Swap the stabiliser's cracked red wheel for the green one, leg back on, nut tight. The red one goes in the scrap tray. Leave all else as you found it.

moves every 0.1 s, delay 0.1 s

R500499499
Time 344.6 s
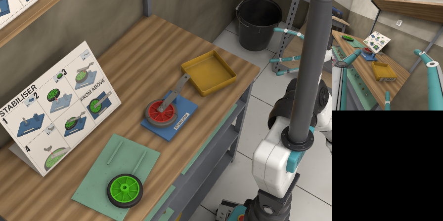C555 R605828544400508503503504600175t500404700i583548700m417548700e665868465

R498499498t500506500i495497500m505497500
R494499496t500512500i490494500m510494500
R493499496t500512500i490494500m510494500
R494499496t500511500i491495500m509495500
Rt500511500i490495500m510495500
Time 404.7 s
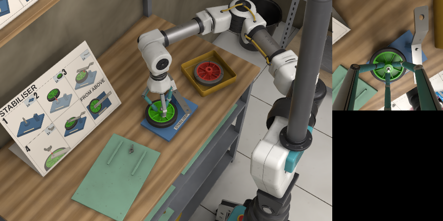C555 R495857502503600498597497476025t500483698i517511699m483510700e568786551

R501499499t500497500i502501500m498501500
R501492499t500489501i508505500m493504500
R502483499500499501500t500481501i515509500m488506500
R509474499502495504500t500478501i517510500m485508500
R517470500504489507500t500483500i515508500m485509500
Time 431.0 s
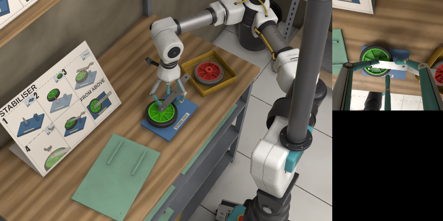C555 R504851510499600500585501552055t500462700i528516700m473516700e581782556

R509499476500485499500t500507499
R496499474500485500500
R485499476500485499500
R475499487500485500500
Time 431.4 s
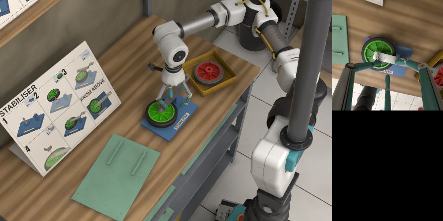C555 R505851504500600500577500564048t500473699i528516700m473516700e578782555

R470499498500485500500t500495501
R473499511500485500500t500494501
R479499521500486501500t500494501e499499500
R491499524500487501500t500495501
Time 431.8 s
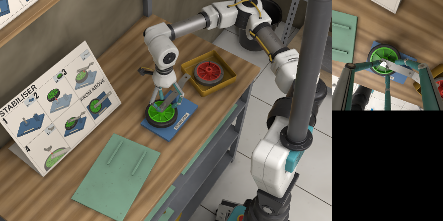C555 R497851506500600499565500576052t500467700i528516700m473516700e572782553

R500499523500488501500t500498500
R507499518500490500500
R509499513500492500500t500503499
R504498508t500505499
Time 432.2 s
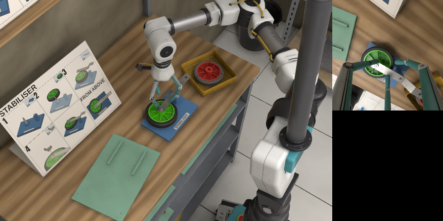C555 R497851511500600499557501582055t500462700i528516700m473516700e575782554

R497497504t500507499
R493497502t500507499
R492498500t500507499
hold
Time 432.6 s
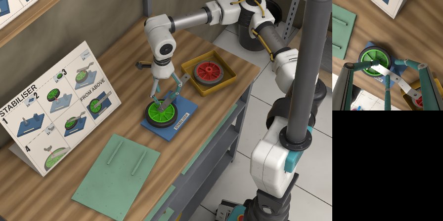C555 R497851513500600499554501584051t500469699i528516700m473516700e576782554

R498500499t500500501
Rt500498501
hold
Rt500499500
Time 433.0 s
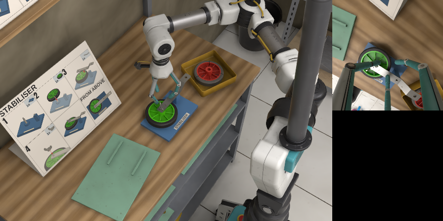C555 R496851514500600499554501584051t500468700i528516700m473516700e575782554

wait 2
R500494498t500506500i495498500m505497500
R500489495501499500500
R499487482501497500500t500506500i496497500m505497500
R499490468501495500500t500505500i496497500m504497500
R498497459501494500500t500503499i497498499m503498499
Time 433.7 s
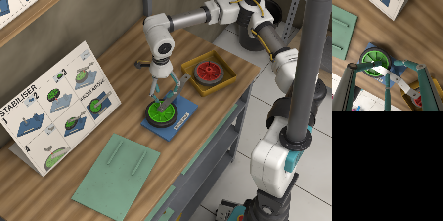C555 R496849511500600500553501585039t500475700i523513700m478513700e573781553

R498503460501494500500t500507498i491495498m509494497
R498506471t500501500i499500500m502499500
R499507483t500504499i495497499m505497499
R500506493t500497501i503502501m496502501
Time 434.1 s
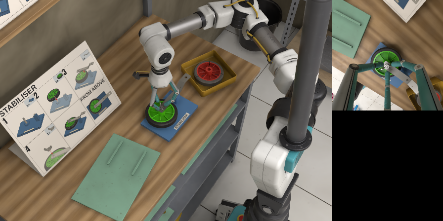C555 R495849501500600501548500588027t500480699i518510699m484509699e568781551

R500504497i502501501m497502501
R500503498
R501502498
hold
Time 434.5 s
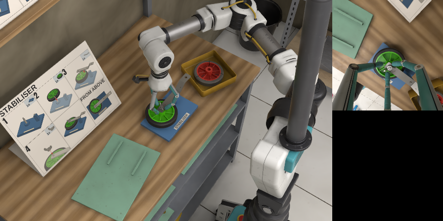C555 R495851500500600501548500588031t500478699i519511699m481511700e567782551

hold
R501500499
hold
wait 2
R499499499500507500500t500502500i497499500m503498500
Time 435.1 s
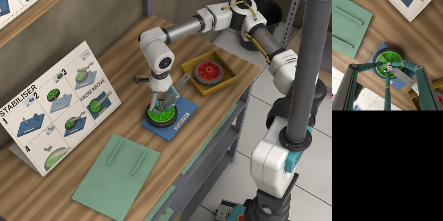C555 R495852500500600500548500588032t500478699i519511700m481511700e568782551

R499499499500517500500t500505500i496498500m504498500
R498499500500534500500t500501500i499499500m501499500
R498499501500549500500t500508497i489493496m511494496e501497500
R497499502500559500500t500501500i499499500m501499500
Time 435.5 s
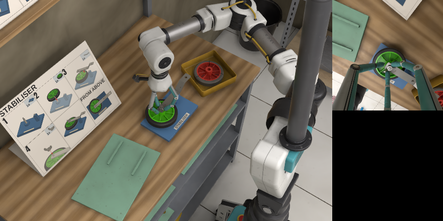C555 R495852500500600500565500576025t500481699i517509699m484509700e567782551

R498498503500564500500t500506498i491496497m508495497
R498498503500567500500t500510497i485494495m516490494
R499499504500568500500t500498501i502503501m499500500
R499499504500568501500i504505502
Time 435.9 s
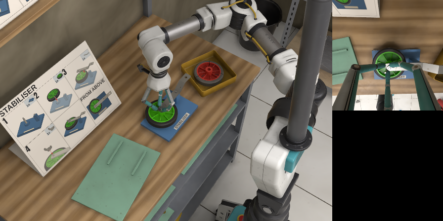C555 R494852501500600500598500520011t500491696i511504697m487508699e568781551

R500499504501568500500i505507503m497501501e505496502
R502499503501568500500i504507502e505495502
R503499503500568500500m499498500
R504499502500568500500m500497500
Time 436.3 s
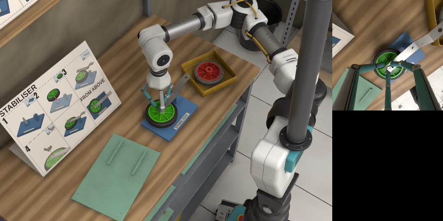C555 R494852503500600500591500459023t500483699i516507700m484511700e568780551

R504499502500564500500i501506501
R503499500500548500500m500495500
R502499499i500508501m501494499
Rm501492499
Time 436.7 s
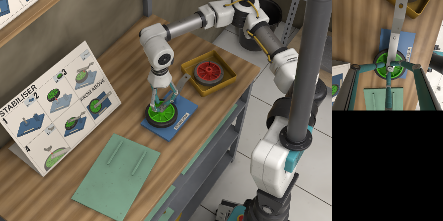C555 R495852504500600500546500411025t500483699i517505700m484513700e570780552

R500499498500505500500i499511501m501491499
R500499498m502490498
Ri498512501m502489498
Ri498513501m502488498
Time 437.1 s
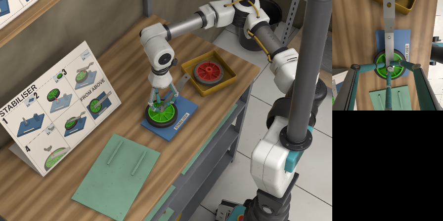C555 R495852504500600500537500407024t500483699i517505699m484513700e570780552

Ri498514501m502488498
R500499498501502500500i497514501m503487498
R501499498501509500500i497515500
R501499499501517500500m503486497
